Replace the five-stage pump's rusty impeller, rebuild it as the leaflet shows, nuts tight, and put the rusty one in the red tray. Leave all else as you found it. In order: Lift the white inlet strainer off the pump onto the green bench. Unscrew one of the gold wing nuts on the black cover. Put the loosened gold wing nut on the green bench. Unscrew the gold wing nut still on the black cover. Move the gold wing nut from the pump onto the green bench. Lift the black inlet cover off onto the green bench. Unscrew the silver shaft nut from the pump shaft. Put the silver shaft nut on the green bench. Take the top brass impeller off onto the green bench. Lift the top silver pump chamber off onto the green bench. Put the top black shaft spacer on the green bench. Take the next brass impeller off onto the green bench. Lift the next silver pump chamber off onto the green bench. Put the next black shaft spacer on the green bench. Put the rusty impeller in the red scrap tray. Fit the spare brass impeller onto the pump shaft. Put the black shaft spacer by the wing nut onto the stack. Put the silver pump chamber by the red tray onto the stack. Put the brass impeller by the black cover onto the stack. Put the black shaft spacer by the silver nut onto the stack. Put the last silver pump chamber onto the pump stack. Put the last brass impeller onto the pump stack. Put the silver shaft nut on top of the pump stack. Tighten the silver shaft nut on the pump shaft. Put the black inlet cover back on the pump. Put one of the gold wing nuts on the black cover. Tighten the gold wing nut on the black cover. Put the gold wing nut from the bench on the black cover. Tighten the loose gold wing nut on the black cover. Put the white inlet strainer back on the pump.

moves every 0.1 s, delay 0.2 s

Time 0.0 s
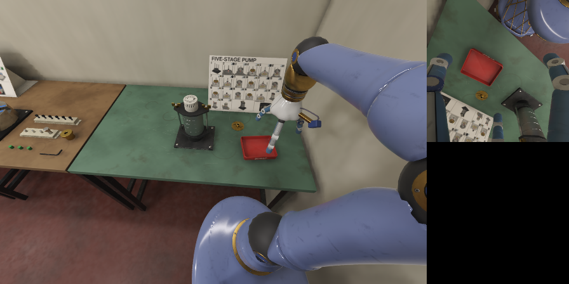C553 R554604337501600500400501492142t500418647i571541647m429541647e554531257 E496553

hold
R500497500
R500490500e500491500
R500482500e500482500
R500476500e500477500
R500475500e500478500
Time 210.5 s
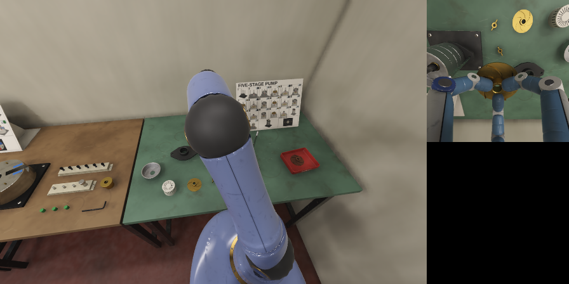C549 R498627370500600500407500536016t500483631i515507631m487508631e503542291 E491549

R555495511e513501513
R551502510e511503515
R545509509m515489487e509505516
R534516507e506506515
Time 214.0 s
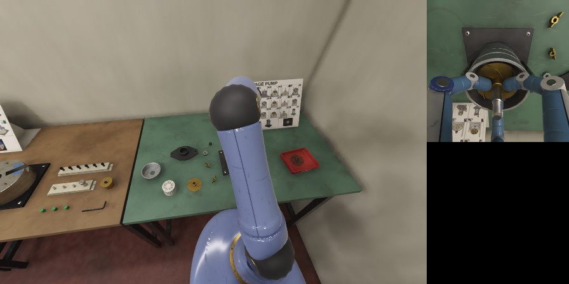C549 R535647377500600501407500536021t500480631i516508631m484509631e511548308 E491549

R500458500t500499501i501501501m498501501
R498452501i501502501m499501501
R493457506i501502502m499501501
R485468512m499501501
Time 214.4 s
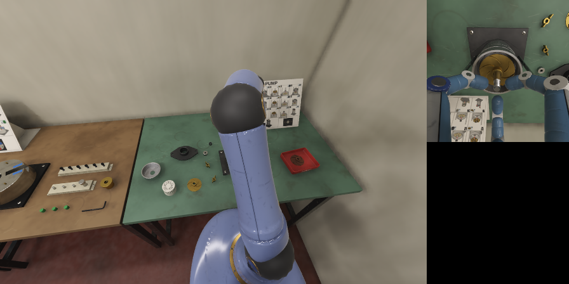C549 R536634377500600501407500536028t500476632i519510631m481510632e511545304 E491549

R473483521
R465495528
R461506531e481523525
R462515530
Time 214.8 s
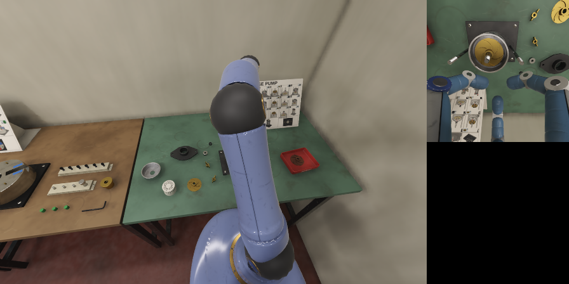C549 R527622384500600501407500536030t500476632i520511633m480511633e511545304 E491549

R465527526
R470538524
R474545521
R476548519
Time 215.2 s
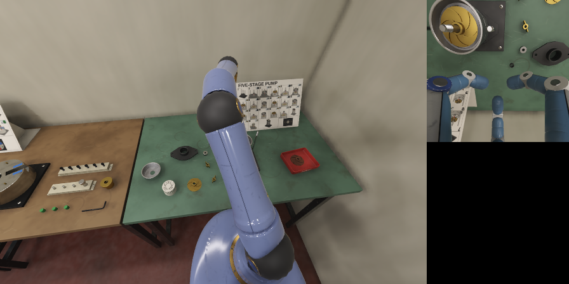C549 R513630395501600500407501536030t500476632i520512633m480511633e504555314 E491549

R478549517e487530519
R479550516
R481551515
R484549513
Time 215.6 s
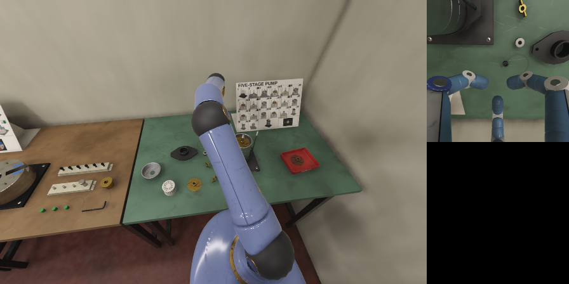C549 R503650403500600500407501536030t500476632i520512633m480511633e499567323 E491549

R490541508
R495531504
R498517502
hold
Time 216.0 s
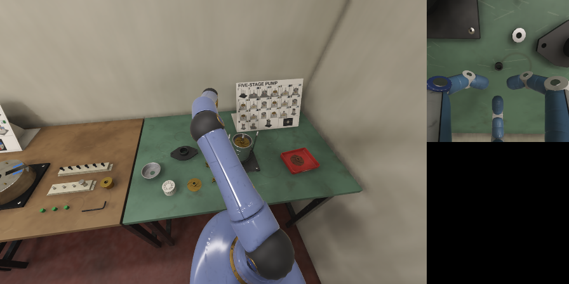C549 R497668407500600500407500536030t500476632i520512633m480511633e496579329 E491549

hold
hold
R500510500
R499522500
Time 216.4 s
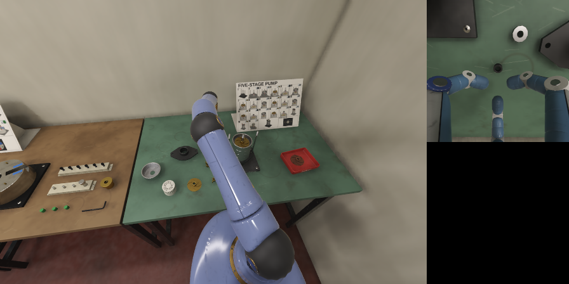C549 R497671408500600500407500536030t500476632i520512633m480511633e496581330 E491549

R500533500e495519506
R500536500
R500531500
R500522500500500500500
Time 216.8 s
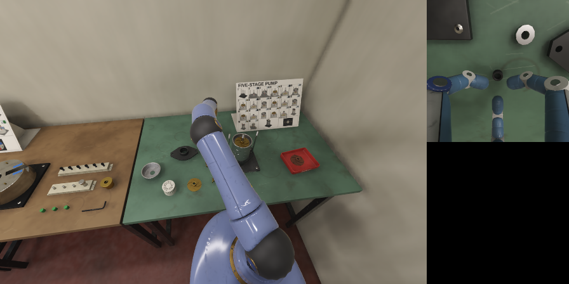C549 R496681408500600500407500536030t500476632i520512633m480511633e495586332 E491549

R500512500
hold
Ri501500500
Rt500500501
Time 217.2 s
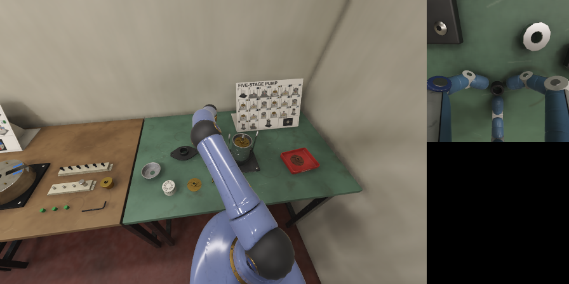C549 R496689408500600500407500536030t500476632i520511632m480511632e495592334 E491549

Rt500503501i498499501m502499501
Rt500508501i493496501m507496501
Rt500507500i495497500m505497500
Rt500503498i496498497m505498497
Rt500505496i492496494m508496494
Rt500507496i490494494m510494493
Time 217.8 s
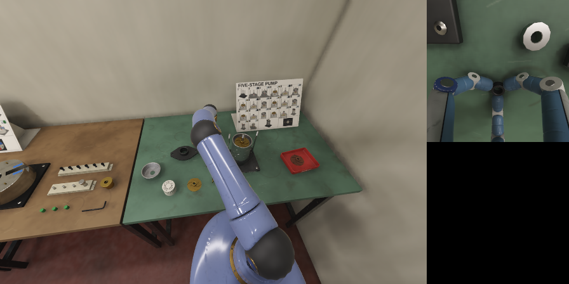C549 R496689408500600500407500536018t500483632i515509632m485508633e494591334 E491549

Rt500506497m509495495
R500498499t500505498i492496496
R500488500
R501474500t500505497
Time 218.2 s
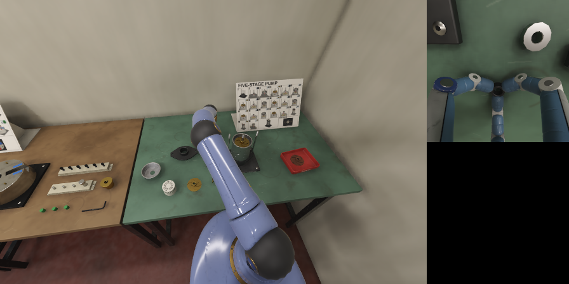C549 R496689408500600500407500536014t500485631i513507631m487507631e494591334 E491549

R501459499
R502450498
R504446497e503472488
R507445495e504472487
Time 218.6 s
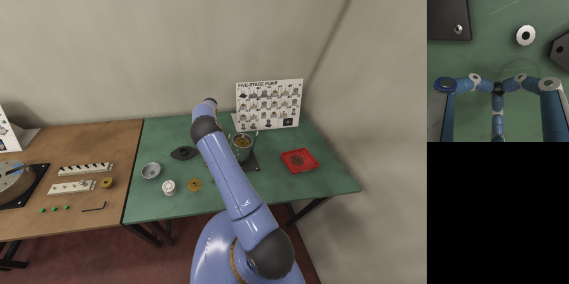C549 R497677408500600501407500536014t500485631i513507631m487507631e495586332 E491549

R509445492e505472486
R511445491e507473486
R513445490e509474486
R515446489e510474485
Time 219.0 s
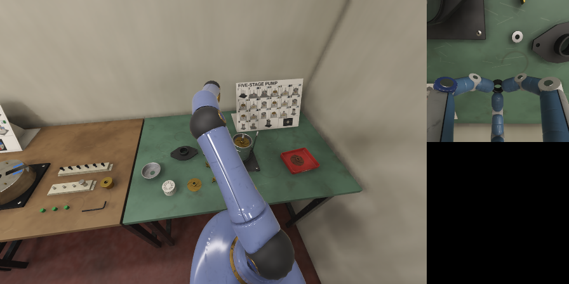C549 R500654405500600501407499536014t500485631i513507631m487507631e497573326 E491549

R520450484e511473483
R526456480e512472480
R534466474e513471477
R539476470
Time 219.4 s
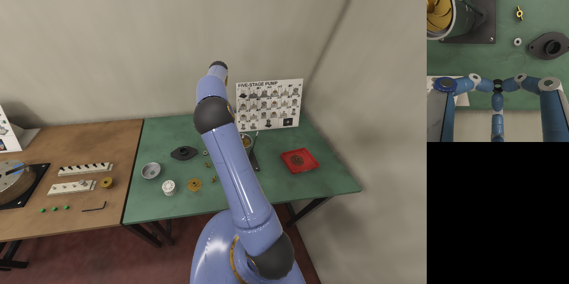C549 R509630398500600501407499536014t500485631i513507631m487507631e502558317 E491549

R543488466
R544496466
R540505469
R534512474
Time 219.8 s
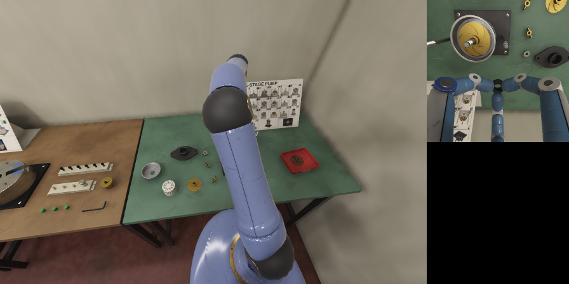C549 R523624387499600501407499536014t500485631i513507631m487507631e507549309 E491549

R522519482i492495494m507496495
R511522491
R504515497
hold
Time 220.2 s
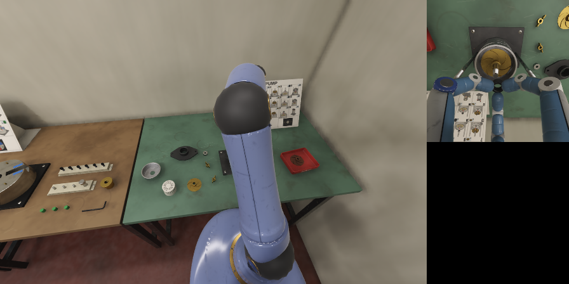C549 R535629378499600501407499536014t500485631i513507631m487507631e512543302 E491549

R500500500
hold
hold
hold
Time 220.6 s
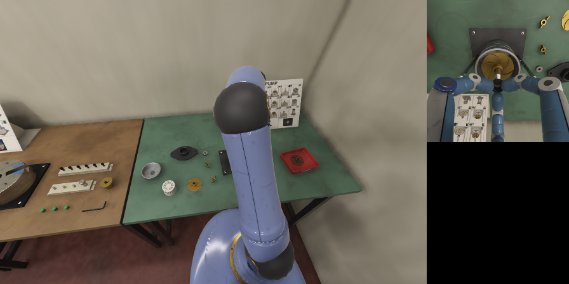C549 R536632377500600500407500536014t500485631i513507631m487507631e513544303 E491549

R500505500e496503502
R500511500
R500512500
R500510499
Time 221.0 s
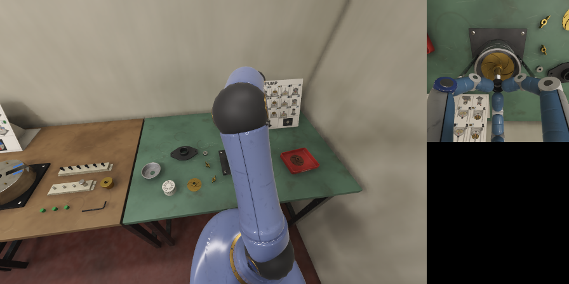C549 R536634377500600500407500536014t500485631i513507631m487507631e511545304 E491549

R500510500
R500510500
R501510500
R500510500
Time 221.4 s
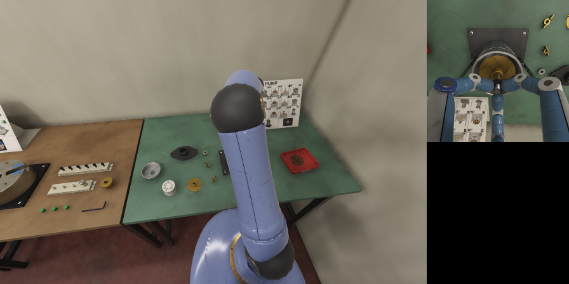C549 R536638377500600500407500536014t500484631i513507631m487507631e511545305 E491549

R500510500
R500509500
R500509500
R500509499
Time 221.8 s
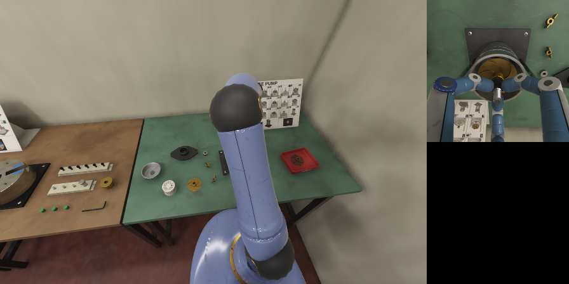C549 R536643377500600500407500536014t500484631i513507631m487507631e511547307 E491549

R500506499
hold
R500505500
Ri493495496m507495497
Rt500504498i495496497m505496497
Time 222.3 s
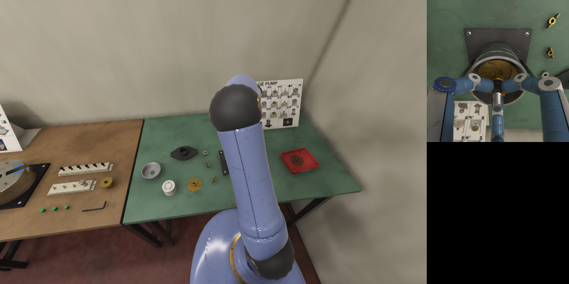C549 R536644377500600501407500536014t500484630i513507630m487507630e511547308 E491549

R500503500t500501499i498499499m502499499
R500501500t500499500i501500500m500501500
Rt500499500i501501500m499501500
Rt500498500i502501500m498501500
Rt500497500i503502500m497502500
R501498500t500494501i506503501m494504501
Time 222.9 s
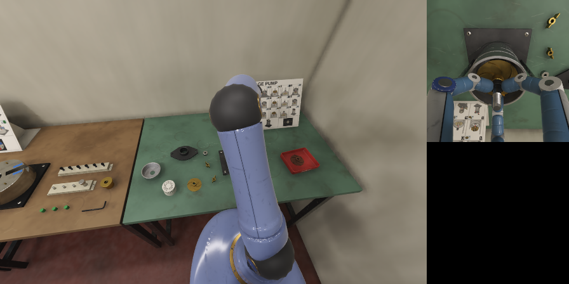C549 R535644377500600500407500536015t500484630i514507630m487507630e511547307 E491549

R500486500t500488502i510506502m489506502
R500473500t500486505i514509507m486508507e500494491
R498461500t500485510i516510513m484510513
R493455500t500482514i517510514m483510514
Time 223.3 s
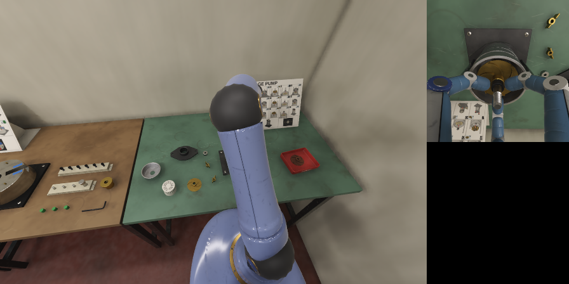C549 R536641377500600500407500536034t500474632i521512632m478512632e511546305 E491549

R482463497t500481510i517510509m484510509
R469477494t500483505i516509504m485509504
R456490492t500483501i515509501m486508501
R449497492i510506500m490506500e485499487
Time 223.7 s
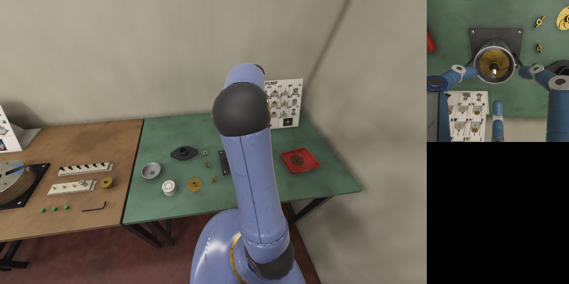C549 R530625376500600501407500536082t500451646i542524646m458524647e511542298 E491549

R446502491
R445506491
R446509490
R447513491
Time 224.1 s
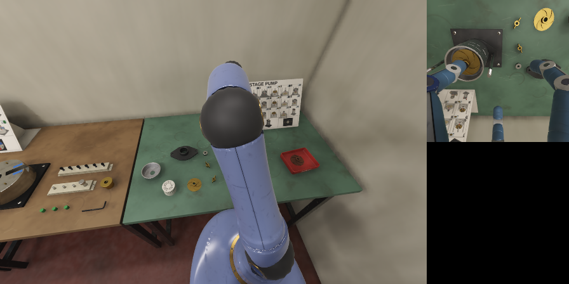C549 R512624373501600501407500536108t500438647i554531647m446531647e507541294 E491549

R448517491e478508497
R449520491e476511498
R450522491e476512499
R451524491e477514500
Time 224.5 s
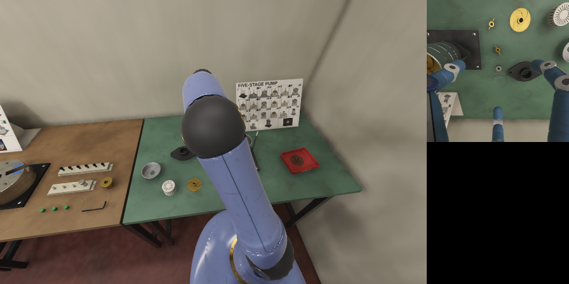C549 R487630369501600500407501536109t500437646i555532647m446531647e496545291 E491549

R452525492e476515501
R452526492e476517501
R452526491e476518501
R452525492e476521501
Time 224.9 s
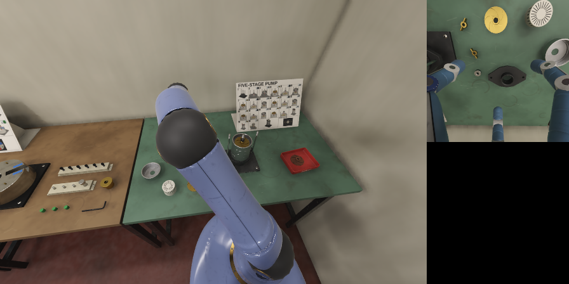C549 R469639366501600500407501536109t500437646i555532647m446532647e488550291 E491549

R452525492
R451525492
R451525492
R452526492
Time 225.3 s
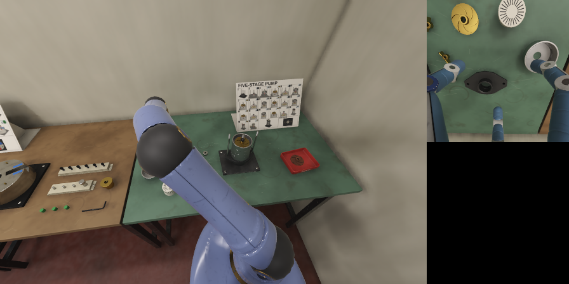C549 R449650363501600500407501536109t500437646i555532647m446532647e478558292 E491549

R455528493
R460530493e480532503
R472528495e484527502
R485524498
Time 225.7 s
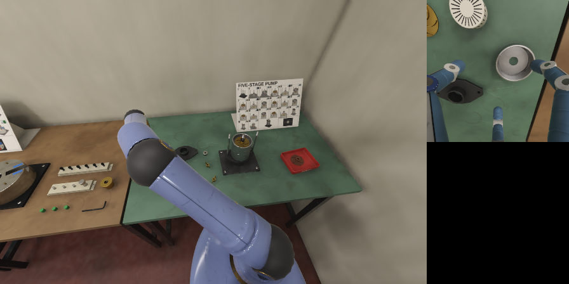C549 R429661359501600500407501536109t500437646i555532647m446532647e469571294 E491549

R495514500
hold
hold
hold
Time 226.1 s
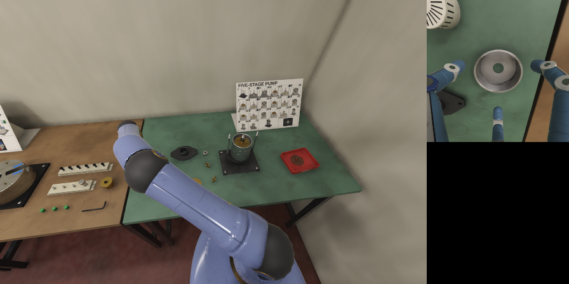C549 R421671358501600500407501536109t500437646i555532647m446532647e464579295 E491549

hold
R499512500
R499524500
R500528500
